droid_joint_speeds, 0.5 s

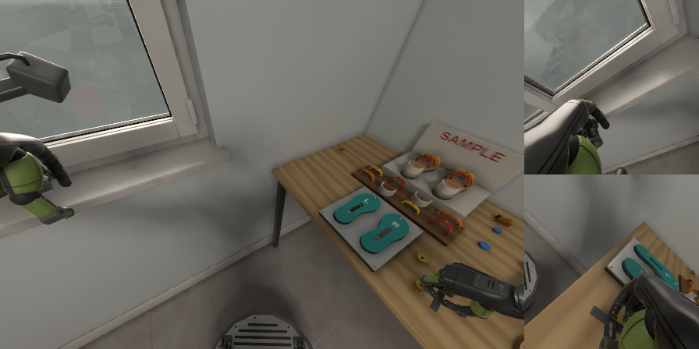R joints 67 126 -101 128 122 -34 -66, 200 -412 41, 0 0 -100, 76 65 0, 2, tips 18 33 107, 19 56 108, 7 44 66, -10 40 58, -21 40 53. L joints 162 70 -107 141 108 -115 102, 260 299 333, 0 0 -100, -77 -64 0, 38, tips 15 -10 115, 15 -84 116, 6 -44 74, -10 -40 66, -21 -39 59. Torso joints 370. Base. Head 1 44. Camera 99 1 543, 72 1 -70, 2 -100 0

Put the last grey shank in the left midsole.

[-0.42, -0.67, 0.75, -0.12, -0.72, 0.08, 1.34, 1.00, 0.000, 0.000, 0.000, 0.000, 0.000, 0.000, 0.000, 0.001, -0.005, 0.000, 0.002, -0.002, 0.000, 0.001, -0.002, 0.00, 0.00, 0.00, 0.00, 0.00, 0.00, 0.00, 0.60, 0.000, 0.000, 0.000, 0.000, 0.000, 0.000, 0.000, 0.000, 0.000, 0.000, 0.000, 0.000, 0.000, 0.000, 0.000, 0.000, 0.000, 0.000, 0.000, 0.00, 0.00]
